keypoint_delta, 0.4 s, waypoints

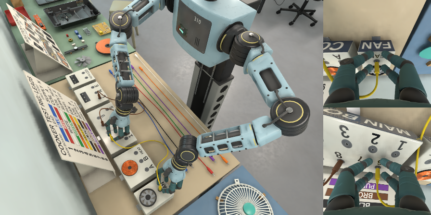R -170 840 477, -29 92 -27, 75 4 -67, 14, tips 19 -17 131, 19 14 130, -19 17 131, -19 -17 131. L 48 841 263, -29 93 -24, 56 -4 -83, 15, tips 18 17 131, 19 -15 130, -19 -17 131, -19 17 131. Base. Camera 912, 3 80 60, 100 -4 0

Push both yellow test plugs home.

R493488495507506512518505502t500500500i500508502m500499500r500499500 L494488494509504504503503512t500500500i500496501m500500500r500500500 B500500500
